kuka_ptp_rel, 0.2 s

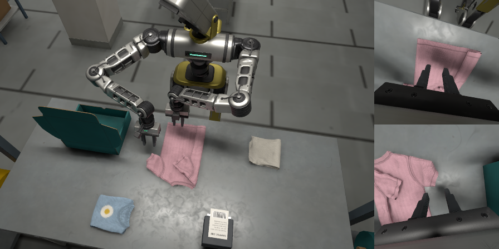R joints 70 51 -84 116 61 -79 67, 432 -185 89, 25 2 -97, -1 -100 -3, 39. L joints 88 -1 -105 106 79 -80 -71, 299 -67 89, 10 3 -99, 0 100 3, 30. Torso joints 428. Base. Camera 1004 83 1207, -53 -8 -84, -15 99 0

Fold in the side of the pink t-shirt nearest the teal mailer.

R: PTP_REL {A1 -0.59, A2 -1.61, A3 0.37, A4 -5.20, A5 0.54, A6 2.31, A7 -3.20}
L: PTP_REL {A1 -1.39, A2 -3.48, A3 -0.83, A4 -1.68, A5 -1.18, A6 -0.06, A7 2.18}
